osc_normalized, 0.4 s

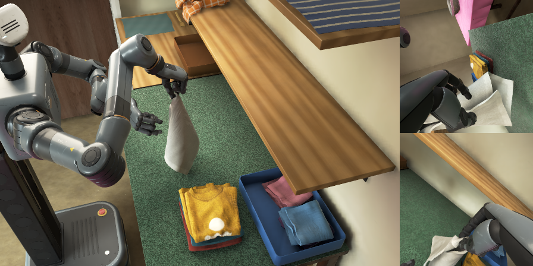R 527 -137 344, 0 0 -100, 100 1 0, 0, tips 16 37 124, 24 52 125, 6 45 63, -14 43 56. L 462 -105 195, 89 -17 -42, 18 98 -1, 15, tips 17 -25 124, 25 -68 125, 6 -44 75, -13 -40 67. Base. Camera 337 -1094 1070, 20 71 -68, 96 -29 -2

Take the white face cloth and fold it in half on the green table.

[0.000, 0.000, 0.000, 0.000, 0.000, 0.000, 1.00, 0.000, 0.000, 0.000, 0.000, 0.000, 0.000, 0.000, 0.000, 0.000, 0.000, 0.000, 0.000, 0.063, -0.019, -0.001, 0.000, 0.000, 0.000, 0.69, 0.000, 0.000, 0.000, 0.000, 0.000, 0.000, 0.000, 0.000, 0.000, 0.000, 0.000, 0.000, 0.000, 0.000, 0.000]
